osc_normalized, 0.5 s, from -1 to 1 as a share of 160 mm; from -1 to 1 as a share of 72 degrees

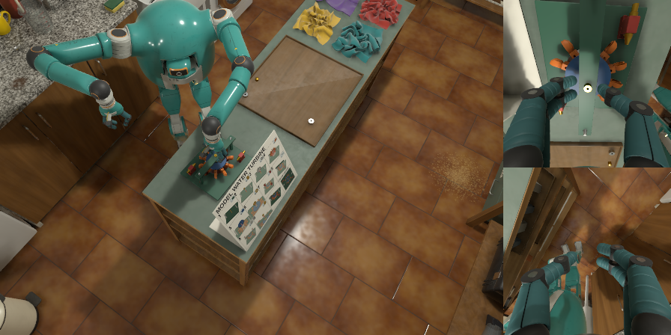R 387 -312 175, 1 0 -100, -18 -98 0, 28, tips 0 -23 145, 12 22 147, -12 22 147. L 614 49 123, 0 1 -100, -80 -61 -1, 30, tips 0 24 146, 12 -23 147, -12 -23 147. Base. Camera 1327 -32 1520, -40 14 -91, 28 96 2

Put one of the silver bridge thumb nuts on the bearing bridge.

[0.000, 0.000, 0.000, 0.000, 0.000, 0.000, 0.55, 0.000, 0.000, 0.000, 0.000, 0.000, 0.000, 0.000, 0.000, 0.000, -0.012, 0.017, 0.058, 0.000, 0.000, 0.011, 0.33, 0.000, 0.034, 0.000, 0.000, -0.036, 0.000, 0.000, -0.037, 0.000, 0.000, 0.000, 0.000]
